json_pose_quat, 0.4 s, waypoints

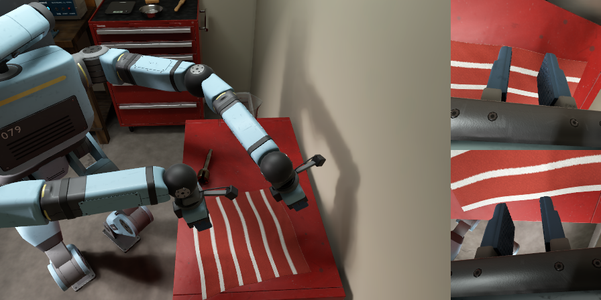R 723 141 134, 13 20 -97, 83 -56 0, 32. L 873 363 136, 26 39 -88, 83 -56 0, 32. Camera 1067 -150 826, -48 53 -70, 74 67 0
{"right": {"position": [0.723, 0.141, 0.134], "rotation": [0.057, -0.878, -0.464, -0.107], "gripper": 0.032}, "left": {"position": [0.873, 0.363, 0.136], "rotation": [0.115, -0.857, -0.454, -0.215], "gripper": 0.032}}

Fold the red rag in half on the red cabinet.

{"right": {"position": [0.716, 0.133, 0.012], "rotation": [0.002, -0.884, -0.467, -0.001]}, "left": {"position": [0.861, 0.348, 0.019], "rotation": [0.068, -0.875, -0.462, -0.130]}}
